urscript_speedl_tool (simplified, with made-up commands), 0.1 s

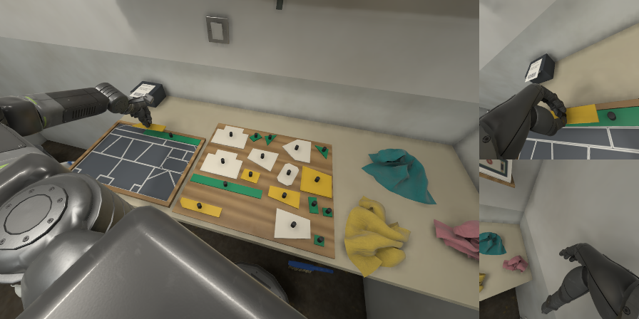R 583 -22 -29, 0 100 0, 89 0 45, 96, tips 15 -12 123, 21 106 124, 4 106 125, -13 107 122, -28 104 102. L -394 530 609, 2 100 2, 15 1 -99, 5, tips 15 -36 124, 24 -55 125, 6 -57 125, -10 -43 56, -22 -42 51. Base. Head 33 52. Camera 602, 0 79 61, 100 0 0

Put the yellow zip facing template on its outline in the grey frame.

right: speedl(in_tool([0.002, -0.004, -0.002, 0.00, 0.00, 0.00]), a=5)
right: rq_move(0)
right: set_thumb([0.000, 0.000, 0.000])
right: set_index([0.000, 0.000, 0.000])
right: set_middle([0.000, 0.000, 0.000])
right: set_ring([0.000, 0.000, 0.000])
right: set_little([0.000, 0.000, 0.000])
left: speedl(in_tool([-0.213, -0.092, 0.012, 0.00, 0.00, 0.00]), a=5)
left: rq_move(255)
left: set_thumb([0.000, 0.000, 0.000])
left: set_index([0.000, 0.000, 0.000])
left: set_middle([0.000, 0.000, 0.000])
left: set_ring([0.000, 0.000, 0.000])
left: set_little([0.000, 0.000, 0.000])
set_base([0.000, 0.000, 0.00])
set_head([0.00, 0.00])
